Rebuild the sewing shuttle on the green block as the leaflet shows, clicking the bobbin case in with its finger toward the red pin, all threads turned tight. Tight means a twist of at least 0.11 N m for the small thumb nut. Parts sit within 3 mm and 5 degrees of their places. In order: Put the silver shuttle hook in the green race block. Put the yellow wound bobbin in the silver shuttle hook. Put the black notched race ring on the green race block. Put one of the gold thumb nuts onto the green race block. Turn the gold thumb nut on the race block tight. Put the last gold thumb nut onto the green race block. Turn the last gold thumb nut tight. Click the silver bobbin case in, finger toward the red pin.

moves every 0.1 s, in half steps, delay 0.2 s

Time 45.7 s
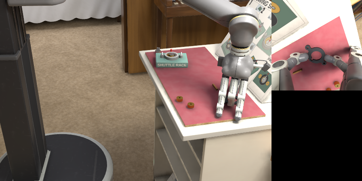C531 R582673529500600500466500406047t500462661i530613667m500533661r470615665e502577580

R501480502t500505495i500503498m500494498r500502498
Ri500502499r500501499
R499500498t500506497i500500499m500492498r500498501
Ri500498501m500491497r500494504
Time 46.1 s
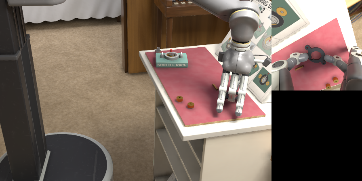C531 R582669529500600500466500406047t500462660i530613667m500533660r470615665e503574583

Rt500507497i500498501m500490496r500492505
Ri500501500m500489496r500492505
R497492505499502498500i500502499r500492505
R492478513498504494500r500492504
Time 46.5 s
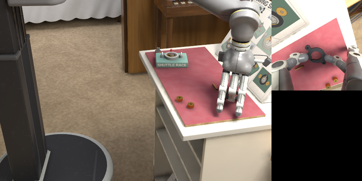C531 R582669529500600500466500406047t500463659i530607671m500533661r470610669e503575583

R488468521497504491500i500499500r500494503
R483472527496504487500r500495502
R482480527494506481500i500498501r500495502
R480486528491506480500i500494503
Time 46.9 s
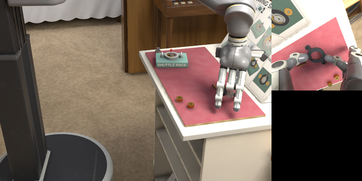C531 R580665532504600499464500407047t500463659i530608670m500533661r470600674e505570595

R478486530491506480500
R473486538492508477500i500494503
R467486547493510473500i500494503e474488612
R459486560494512470500
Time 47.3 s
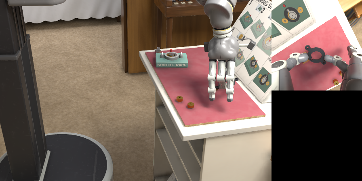C531 R576661538520598493460502408047t500463659i530603673m500533661r470595676e505565617

R443488582500516475500
R430488601506518481500i500497501
R427488610513520489500
R428494612517520501500
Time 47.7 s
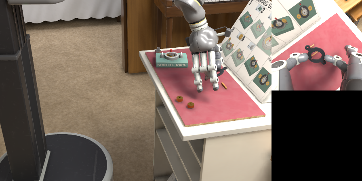C531 R567658552539591488453509412047t500463659i530597675m500533661r470595676e497560643

R433498609521518514500e452444560
R439502602523516526500e464444537
R448502586520512535500e481450513
R461502572518510541500e495460497
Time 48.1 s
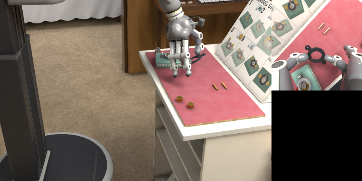C531 R551656577540591492440519422047t500463659i530595676m500533661r470595676e485549662

R466506562514508544500
R468506557510506543500
R470508550507504534500
R477510539505502522500
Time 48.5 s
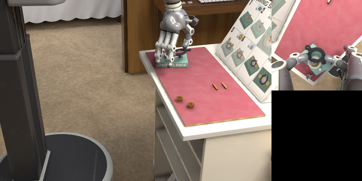C531 R540657594513599502429511430047t500463659i530595676m500533661r470595676e482540664

R488506521
R497500505501500504500
hold
R502500499
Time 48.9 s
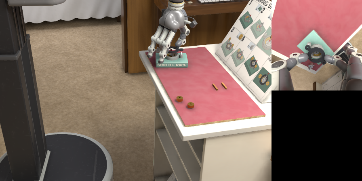C531 R534659603497600505427501432047t500463659i530595676m500533661r470595676e481540664

hold
hold
hold
hold
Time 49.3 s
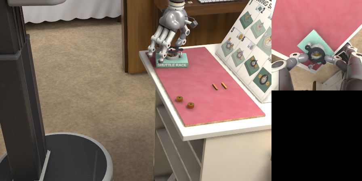C531 R534659603496600505427500432047t500463659i530595676m500533661r470595676e482540664

hold
R499504498
R501510497501500502500
R502512499
R500510500
R500508500
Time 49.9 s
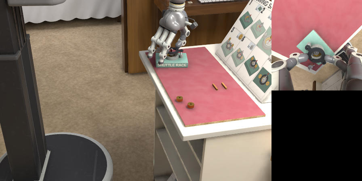C531 R535660603495600506427500432047t500463659i530595676m500533661r470595676e482540663

R500510500
R500512500
R500510500
R500506500
